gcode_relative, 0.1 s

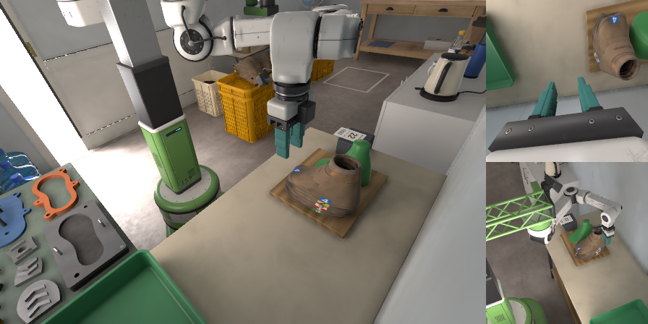R 727 -78 369, 0 -1 -100, 0 100 -1, 40. Base. Camera 987 -451 701, -58 51 -63, 71 70 -9

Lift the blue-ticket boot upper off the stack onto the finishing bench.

G91 G1 X5.8 Y19.4 Z-11.2 A0.0 B0.0 C0.0 S13.8
